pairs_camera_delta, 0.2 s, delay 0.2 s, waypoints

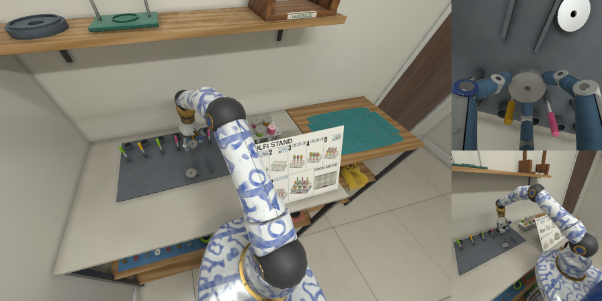R -164 -36 893, -2 63 78, -99 9 -10, 47, tips 0 -32 146, 28 17 147, -27 15 147. Base. Head -14 50. Camera 763, 0 -64 -77

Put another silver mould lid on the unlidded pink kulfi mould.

position x=+87 y=-35 z=-38 rotation rx=+0.5 ry=-1.7 rz=-1.0 grip=-14 thumb thumb_x=+0 thumb_y=+8 thumb_z=-3 index index_x=-11 index_y=-7 index_z=-4 middle middle_x=+10 middle_y=-6 middle_z=-3 | base forward=+0 left=+0 turn_left=+0.0 | head pan=-0.3 tilt=-0.3
